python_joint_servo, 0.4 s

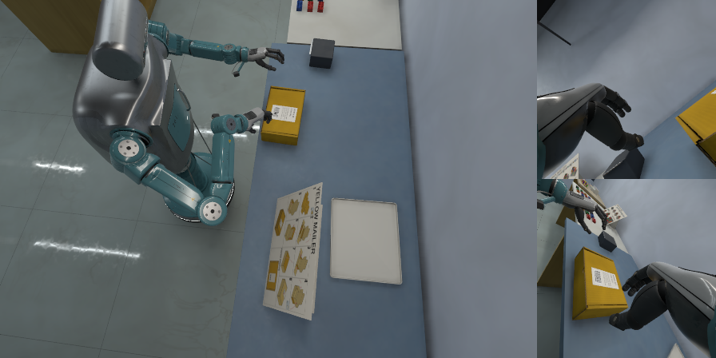R joints 71 33 -69 128 36 -73 46, 456 -12 970, 20 13 -97, 73 64 24, 50, tips 15 14 125, 21 79 125, 4 79 125. L joints -7 41 0 117 -40 -10 79, 526 328 931, 82 -11 -56, -55 7 -83, 50, tips 15 -14 125, 21 -79 126, 4 -79 125. Torso joints 278. Base. Camera 524 -602 1920, -3 35 -93, 100 1 -3
right.servo_j([1.234, 0.580, -1.212, 2.237, 0.630, -1.269, 0.808])
right.gripper.move(0.050)
right.move_thumb(0.015, 0.014, 0.125)
right.move_index(0.021, 0.079, 0.125)
right.move_middle(0.004, 0.079, 0.125)
left.servo_j([-0.130, 0.720, 0.004, 2.048, -0.691, -0.176, 1.371])
left.gripper.move(0.050)
left.move_thumb(0.015, -0.014, 0.125)
left.move_index(0.021, -0.079, 0.126)
left.move_middle(0.004, -0.079, 0.125)
torso.move(0.278)
base.move(0.000, 0.000, 0.000)

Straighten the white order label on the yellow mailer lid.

right.servo_j([1.240, 0.678, -1.196, 2.336, 0.645, -1.257, 0.823])
right.move_thumb(0.016, 0.014, 0.124)
left.servo_j([-0.129, 0.720, 0.002, 2.048, -0.692, -0.178, 1.370])
left.move_thumb(0.015, -0.015, 0.125)
left.move_index(0.021, -0.078, 0.126)
